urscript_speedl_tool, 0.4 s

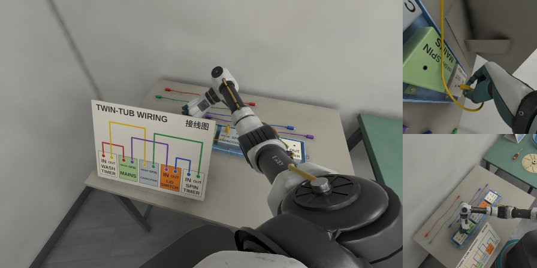R -65 593 586, -62 70 37, -52 0 -86, 3, tips 16 33 125, 16 57 126, 7 44 66, -10 42 59, -22 41 53. Base. Camera 677, 0 77 64, 100 0 0

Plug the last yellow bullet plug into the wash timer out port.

speedl(in_tool([0.008, -0.001, 0.012, -0.02, -0.10, -0.01]), a=5)
rq_move(254)
set_thumb([0.002, 0.008, -0.004])
set_index([0.002, -0.010, -0.002])
set_middle([0.000, 0.000, -0.005])
set_ring([0.001, 0.004, -0.004])
set_little([-0.001, 0.000, -0.003])
set_base([0.000, 0.000, 0.000])
